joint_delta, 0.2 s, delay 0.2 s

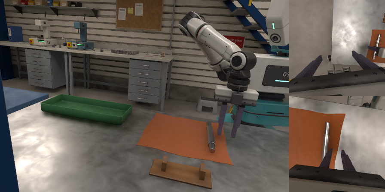R joints -22 134 18 115 -56 66 46, 390 -323 36, -1 -1 -100, 22 98 -1, 36. L joints 139 -6 -115 56 -34 98 -126, 438 -38 240, 0 0 -100, 0 -100 0, 128. Torso joints 248. Base. Camera 1039 -613 354, -95 -3 -30, -5 100 7

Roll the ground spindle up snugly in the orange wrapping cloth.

R457488506510463467523500 L498499499497500500499500 B500500500
